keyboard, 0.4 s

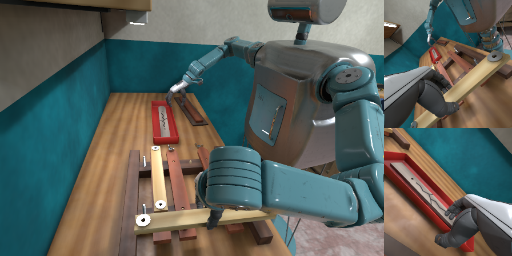R -53 445 1094, 0 100 0, -97 0 -25, 50, tips 15 14 124, 21 79 126, 4 79 125. L 62 370 305, 0 100 0, 19 0 -98, 30, tips 15 -23 124, 22 -68 125, 5 -69 126. Base. Camera 520, 4 47 88, 100 -8 0

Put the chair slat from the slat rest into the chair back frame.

R> d51 f1 w70 q3 x1 L> x15
